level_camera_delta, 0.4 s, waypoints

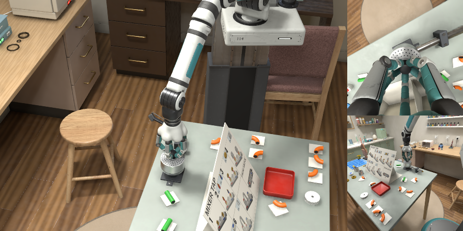R -9 1298 1326, 0 100 0, 100 0 -6, 22, tips 0 -18 146, 18 -6 147, 12 15 146, -11 15 146, -18 -6 146. Base. Camera 1419, 0 65 76, 100 0 0

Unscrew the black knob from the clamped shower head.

R501499499501412500485t500514492i479509487m486482487r513483487l522508486 B500500500
